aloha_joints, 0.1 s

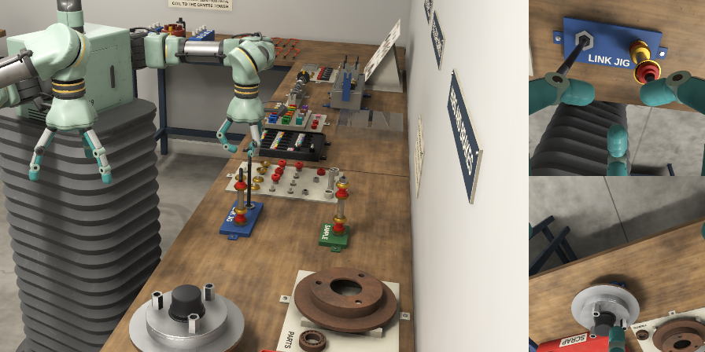R joints 109 69 -83 116 -126 139 119, 382 -371 281, 0 0 -100, 55 84 0, 142, tips 0 -82 147, 71 41 147, -71 41 147. L joints 92 23 -82 94 -130 122 -5, 509 75 192, 0 0 -100, 83 -56 0, 42, tips 0 29 132, 25 -14 133, -25 -14 133. Torso joints 401. Base. Camera 1246 -1190 776, -43 81 -40, 87 48 3
[1.611, 0.394, -1.427, 1.638, -2.268, 2.136, -0.079, 0.29, 0.000, 0.029, 0.132, 0.025, -0.014, 0.133, -0.025, -0.014, 0.133, 1.907, 1.212, -1.456, 2.026, -2.203, 2.433, 2.085, 1.00, 0.000, -0.082, 0.147, 0.071, 0.041, 0.147, -0.071, 0.041, 0.147, 0.401, 0.000, 0.000, 0.000]

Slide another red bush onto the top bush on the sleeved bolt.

[1.571, 0.591, -1.425, 1.778, -2.266, 2.113, -0.049, 0.29, 0.000, 0.029, 0.132, 0.025, -0.014, 0.133, -0.025, -0.014, 0.133, 1.913, 1.209, -1.458, 2.022, -2.205, 2.437, 2.081, 1.00, 0.000, -0.082, 0.147, 0.071, 0.041, 0.147, -0.071, 0.041, 0.147, 0.401, 0.000, 0.000, 0.000]
